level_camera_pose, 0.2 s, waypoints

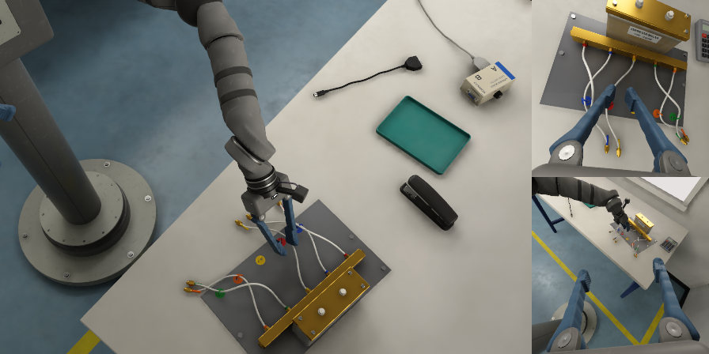R -428 766 477, 79 61 -5, 16 -28 -95, 124. L 75 1074 411, 32 82 -47, -71 -12 -69, 20. Camera 1133, 3 88 47, 100 -3 0
R393691369579561495516472405124 L519768353532582453429488431020

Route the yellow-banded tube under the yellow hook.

L522770357517584449422480441020
